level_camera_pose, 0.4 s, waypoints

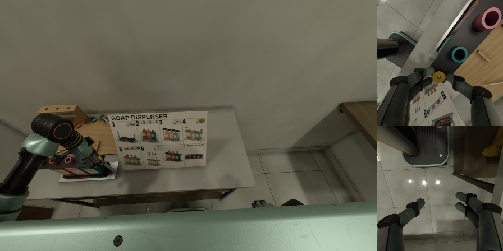R 299 727 21, 0 100 0, -5 0 100, 59, tips 0 -39 145, 12 38 146, -12 38 146. L -379 581 229, 1 100 0, -60 1 80, 25, tips 0 21 145, 12 -19 145, -12 -23 146. Base. Camera 1545, 0 83 56, 100 0 0
R575682255500600500495500600059t500500500i500500500m500500500 L405645307501600500440501580025t500500500i500500500m500500500 B500500500

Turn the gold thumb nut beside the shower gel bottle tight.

R575682255500600500495500600060t500499500i500501500m500501500 L405645307500600500424501565029t500502500i500497501 B500501500
